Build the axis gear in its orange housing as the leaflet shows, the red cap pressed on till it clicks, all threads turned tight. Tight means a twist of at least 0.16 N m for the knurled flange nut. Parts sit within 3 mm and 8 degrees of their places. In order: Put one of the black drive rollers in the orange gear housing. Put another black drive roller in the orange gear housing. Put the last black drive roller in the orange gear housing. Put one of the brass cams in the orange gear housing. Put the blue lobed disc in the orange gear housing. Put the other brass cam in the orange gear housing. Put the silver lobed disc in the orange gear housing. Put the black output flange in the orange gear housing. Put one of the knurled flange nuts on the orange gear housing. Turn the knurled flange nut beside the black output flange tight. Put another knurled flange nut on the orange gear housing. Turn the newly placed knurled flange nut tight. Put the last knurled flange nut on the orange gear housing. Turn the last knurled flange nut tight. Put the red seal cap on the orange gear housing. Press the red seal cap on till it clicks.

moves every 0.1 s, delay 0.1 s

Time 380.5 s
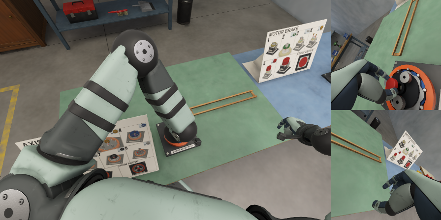C561 R612636303500600500537500593020t512516604i513562605m505536562r492534555e601522255 L515653317500600500480500402013t513478604i513444605m505462552r491464547e484549310 E512560

L498500499
hold
hold
L499504499e499508503
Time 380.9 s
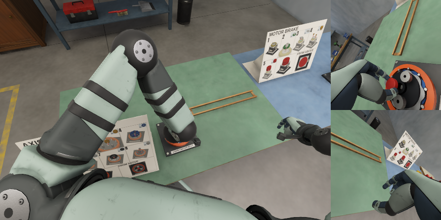C561 R612636303500600500537500593020t512516604i513562605m505536562r492534555e601522255 L515653317500600500480500402013t513478604i513444605m505462552r491464547e484549310 E512560

L499509500e497514506
L499512500e496516507
L499512500e497517506
L499509499
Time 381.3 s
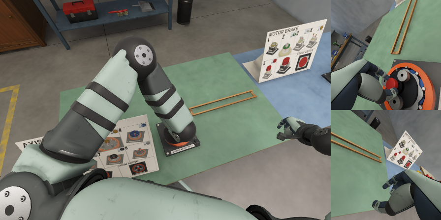C561 R612636303500600500537500593020t512516604i513562605m505536562r492534555e601522255 L515657317500600500480500402013t513478604i513444605m505462552r491464547e483554311 E512560

L499507499
hold
hold
hold
